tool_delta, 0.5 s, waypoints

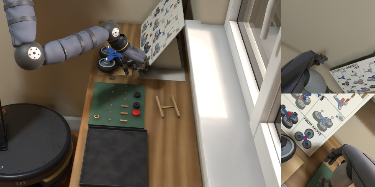R 51 981 1352, -1 100 0, 98 1 19, 38, tips 15 20 124, 24 73 125, 7 73 126, -10 40 66, -21 39 59. L 102 503 1656, 0 100 0, -97 0 -24, 96, tips 15 12 123, 21 -106 124, 4 -106 125, -13 -107 122, -28 -104 102. Camera 1815, 5 63 78, 100 -8 0

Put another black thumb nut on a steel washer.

R427501518500500464501t500499500i500500500m500500500r500500500l500500500 L500500500
